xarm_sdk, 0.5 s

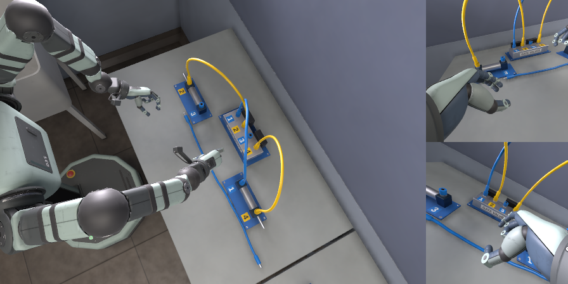R 583 -175 79, 3 43 -90, 100 -5 1, 32, tips 13 9 92, 13 69 92, 5 37 63, -8 34 56. L 470 60 76, 14 -62 -78, -98 -22 0, 29, tips 13 -18 105, 20 -60 105, 5 -60 105, -8 -34 56. Base. Camera 452 -400 1009, 17 26 -95, 91 -42 5
right.set_servo_cartesian([583.4, -175.0, 79.1, 179.6, -25.7, 87.4])
right.set_gripper_position(334)
right.move_thumb(12.9, 8.6, 92.0)
right.move_index(12.8, 69.2, 92.3)
right.move_middle(5.0, 36.6, 62.8)
right.move_ring(-8.5, 33.5, 55.6)
left.set_servo_cartesian([469.7, 59.9, 76.4, -179.8, -39.1, -77.5])
left.set_gripper_position(305)
left.move_thumb(12.6, -18.5, 104.6)
left.move_index(19.9, -59.9, 105.1)
left.move_middle(5.1, -60.1, 105.3)
left.move_ring(-8.4, -34.0, 55.6)
base.move(0.0, 0.0, 0.0)

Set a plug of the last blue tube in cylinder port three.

right.set_servo_cartesian([577.9, -177.7, 61.6, 179.4, -26.4, 90.4])
right.set_gripper_position(278)
right.move_thumb(13.0, 11.7, 91.1)
right.move_index(13.3, 65.7, 91.1)
right.move_middle(5.0, 36.6, 61.8)
right.move_ring(-8.5, 34.5, 55.6)
left.set_servo_cartesian([465.6, 48.6, 58.3, -179.5, -43.6, -77.8])
left.set_gripper_position(304)
left.move_thumb(12.7, -17.9, 104.6)
left.move_index(19.8, -59.8, 105.0)
left.move_middle(5.1, -59.9, 105.2)
left.move_ring(-8.3, -33.8, 55.3)
base.move(0.0, -0.1, 0.0)
